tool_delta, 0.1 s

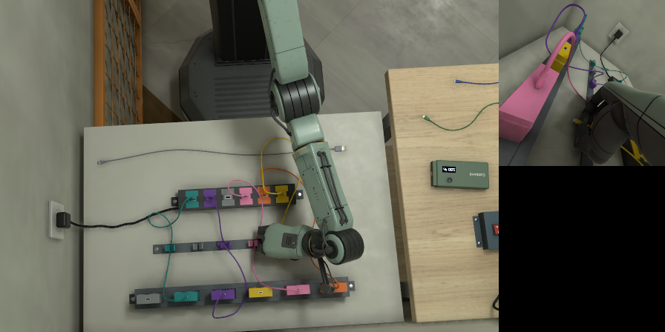R 81 1420 71, 0 100 2, -99 0 17, 0, tips 22 47 128, 25 65 130, 8 54 75, -15 64 117. Base. Camera 2269, 0 98 20, 100 0 0

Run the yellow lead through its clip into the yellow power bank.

R501502500500500500500t502508496i501493496m500500500r500500500 B500500500
